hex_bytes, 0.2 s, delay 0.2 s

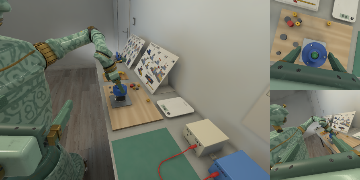R -189 166 186, -11 8 99, 99 13 10, 110. L -66 383 613, 38 92 12, 30 0 -95, 92. Camera 1322, 3 55 84, 100 -5 0

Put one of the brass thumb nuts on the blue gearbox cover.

8008008008008008000009366FD8818CC6D65722A4
